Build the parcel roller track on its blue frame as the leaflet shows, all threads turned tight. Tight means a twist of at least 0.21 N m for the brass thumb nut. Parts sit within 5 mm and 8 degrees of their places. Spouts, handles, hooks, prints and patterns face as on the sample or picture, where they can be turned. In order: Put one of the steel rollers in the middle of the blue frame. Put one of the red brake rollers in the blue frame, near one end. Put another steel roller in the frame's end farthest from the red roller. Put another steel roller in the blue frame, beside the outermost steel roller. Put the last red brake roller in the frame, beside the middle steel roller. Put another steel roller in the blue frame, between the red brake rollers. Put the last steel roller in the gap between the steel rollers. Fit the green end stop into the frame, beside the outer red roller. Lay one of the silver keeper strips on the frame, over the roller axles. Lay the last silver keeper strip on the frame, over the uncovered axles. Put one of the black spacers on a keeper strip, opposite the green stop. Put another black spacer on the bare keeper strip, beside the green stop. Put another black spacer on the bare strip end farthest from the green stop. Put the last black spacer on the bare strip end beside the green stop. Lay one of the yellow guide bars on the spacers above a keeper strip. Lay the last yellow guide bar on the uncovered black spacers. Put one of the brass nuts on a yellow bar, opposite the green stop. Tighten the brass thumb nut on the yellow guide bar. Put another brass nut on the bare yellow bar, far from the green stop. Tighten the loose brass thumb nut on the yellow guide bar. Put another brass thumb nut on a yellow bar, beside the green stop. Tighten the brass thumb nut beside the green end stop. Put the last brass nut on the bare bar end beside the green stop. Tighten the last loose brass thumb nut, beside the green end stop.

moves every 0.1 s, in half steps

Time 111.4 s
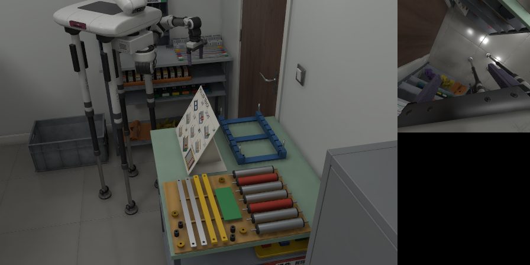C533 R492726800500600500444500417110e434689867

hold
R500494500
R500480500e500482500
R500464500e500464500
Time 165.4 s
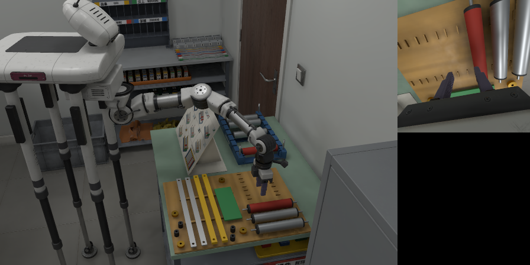C533 R560774558499600500518500402048e500693625

R504526423
R502522450
R503512477
R502504493500502498500
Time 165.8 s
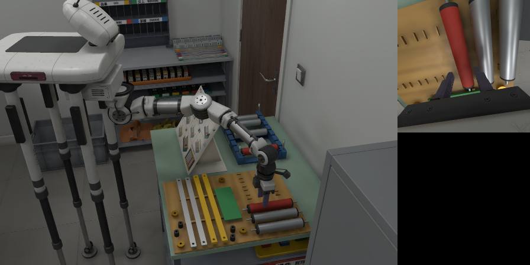C533 R561778549500600500518500402048e500699613

R502500500
hold
R500502500
R500510500
R500522500
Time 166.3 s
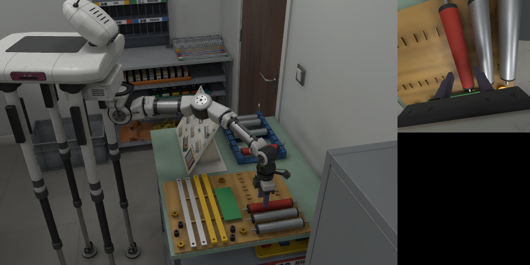C533 R561778549500600500517500401048e500699613

R500538500
R500548500
R500540500
R500526500500498500500
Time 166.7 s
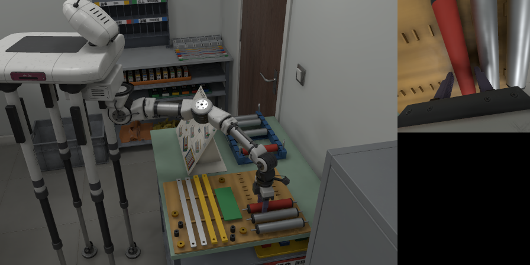C533 R561786548500600500517500401048e501705613

hold
hold
R500500500
R500500500500500500479
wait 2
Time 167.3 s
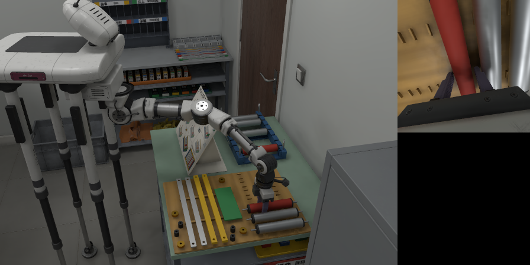C533 R561788549500600500518500402048e501705612

hold
hold
R500500500
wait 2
R500488500e500486498
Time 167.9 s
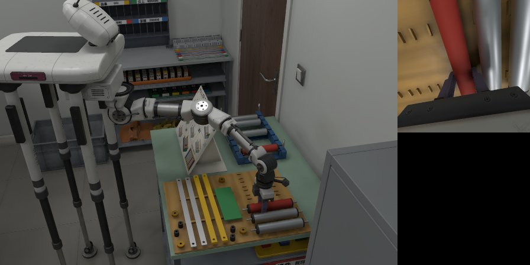C533 R561788549500600500518500402037e501705612

R500472500
R501448504
R501428512
R507422535
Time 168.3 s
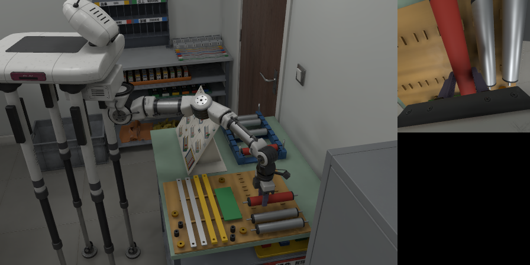C533 R561777550500600500518500402037e500700614

R508428558e498448552
R512446584e496454569
R513458598e494464578
R514472608e492476584
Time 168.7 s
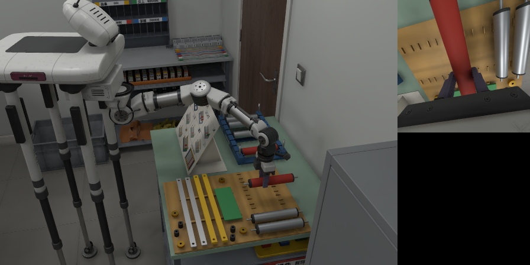C533 R563767568500600500518500402037e500691628

R514478608e488478579
R512486608e485478574
R510490611
R510490611
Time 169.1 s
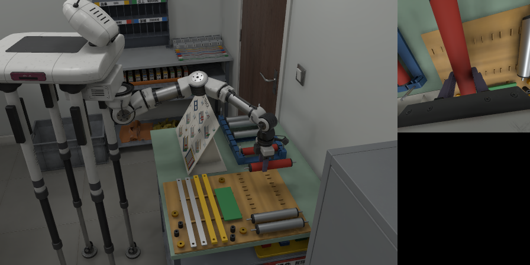C533 R566764588500600500518500402037e497687644

R508492609e478490569
R504494610e475488566
R500494611e473490566
R496496610e470492565
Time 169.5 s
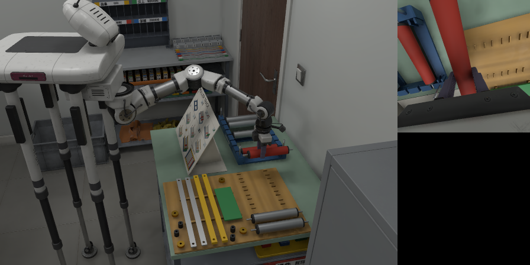C533 R567763611499600500518500402037e492685658

R494498611e468492563
R490500611e466494562
R486500610e463494560
R483502609502498500500e462496556
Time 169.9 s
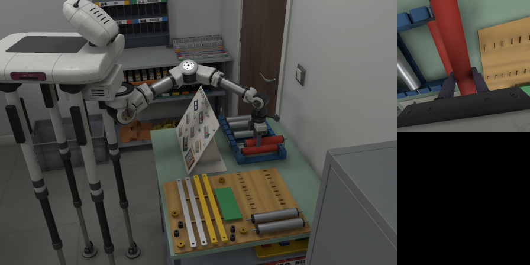C533 R564764636499600500518500402037e485684671

R481504608e462498555
R479510608e461502553
R479514608e461508551
R481524601e465512543
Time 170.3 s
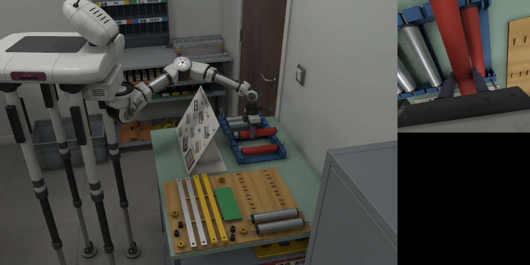C533 R560766659499600501519501402037e477685682

R483530591e472516536
R487532567e483518525
R493528541e491516514
R498516517
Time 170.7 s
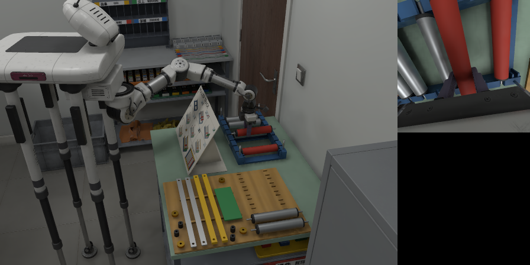C533 R558773671499600501519501402037e473689688

hold
hold
R500496498500500498500
hold
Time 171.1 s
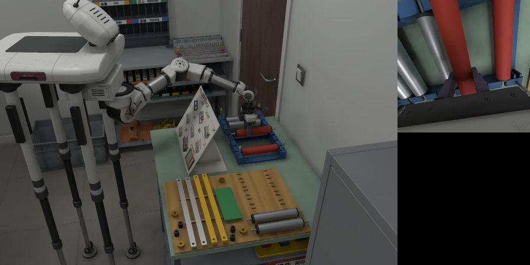C533 R558773671500600501519501402037e473689688

hold
R500514500500500500500
R498530500
R498544500
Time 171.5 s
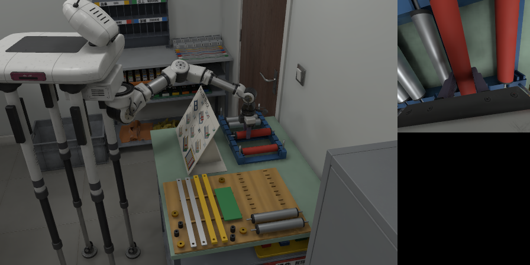C533 R558777671499600500519501402037e473691688

R500544500500500500500
R500536500e509516496
R500520500
R500506500
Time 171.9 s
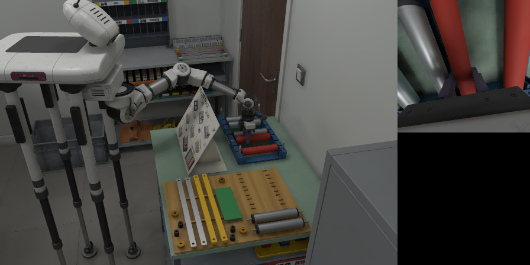C533 R558784671499600500519501402037e474695688

R500500500
hold
hold
R500500500500500502510
R500500500500500502506
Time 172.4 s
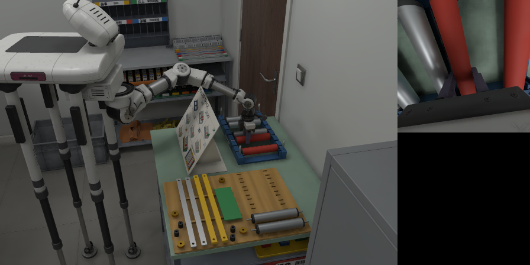C533 R558784671499600501518501402037e474695688

hold
hold
hold
hold
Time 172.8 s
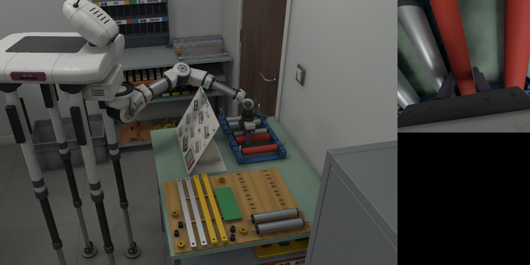C533 R558784671499600501518501402043e474695688

hold
hold
R500488500
R501472498500502500500
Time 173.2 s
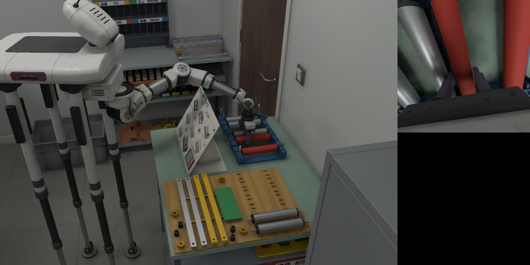C533 R558783671499600501518501402043e474695688

R501452485498512500500
R500442467499524502505
R501450436501544504500e513472478
R502466407501562504500e527480467
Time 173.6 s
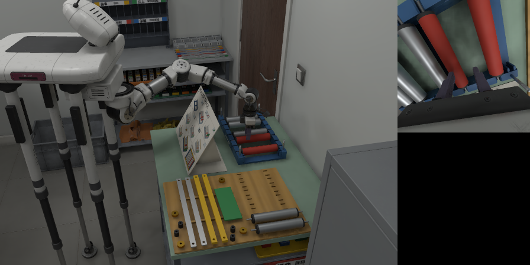C533 R558773662497600501495501400043e475690686

R505480392501572506500e533490459
R504488388501574506500e538496454
R503494386501574506500e541502449
R505494386503574505500e540506445
